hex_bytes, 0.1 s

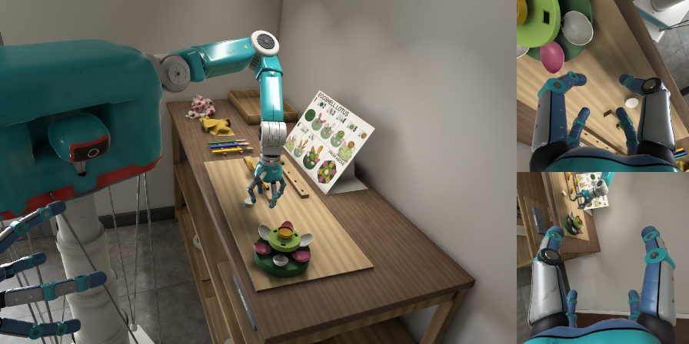R -206 340 322, 63 24 74, 76 -37 -53, 126, tips 0 -73 123, 72 0 123, 0 72 123, -72 0 123. L 73 641 941, 0 100 1, -91 0 -41, 64, tips 0 39 124, 39 0 123, 0 -38 123, -39 0 124. Base. Camera 769, 4 51 86, 100 -8 0

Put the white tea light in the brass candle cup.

80080080080080080000080080080080080080080080080080080080069C7D08828018016ED7E8800800800800800800800800800800800800800800800
